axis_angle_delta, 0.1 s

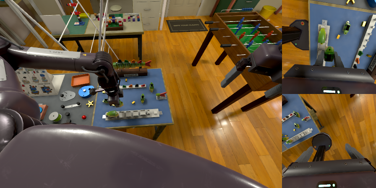R 386 -219 1229, 0 0 -100, 0 -100 0, 110. L 353 237 924, 0 0 -100, 91 41 0, 30. Base. Head 18 59. Camera 119 21 1499, 49 16 -86, 30 -95 0

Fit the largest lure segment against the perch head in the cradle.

right position: 0.0 0.0 0.0; rotation: 0.16 -0.98 0.10 0.1
left position: -2.5 -2.0 -1.0; rotation: -0.01 0.03 -1.00 1.5; gripper: 0.0
base: 0.0 0.0 0.0
